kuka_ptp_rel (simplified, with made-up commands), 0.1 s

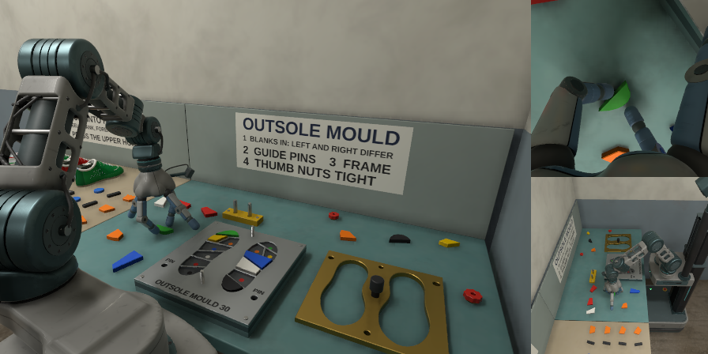R joints -86 62 30 99 10 54 -161, 448 289 24, -1 -11 -99, -100 5 0, 29, tips 0 -24 157, 124 0 138, 0 23 157, -123 0 139. Torso joints 516. Base. Camera -133 -315 450, 84 42 -34, 44 -90 0

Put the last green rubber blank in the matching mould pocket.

PTP_REL {A1 0.07, A2 -0.08, A3 0.29, A4 0.04, A5 -0.08, A6 -0.31, A7 0.09}
GRIP(22.2)
SET_thumb({thumb_x 0.0, thumb_y 1.7, thumb_z 0.2})
SET_middle({middle_x 0.0, middle_y -1.5, middle_z 0.1})
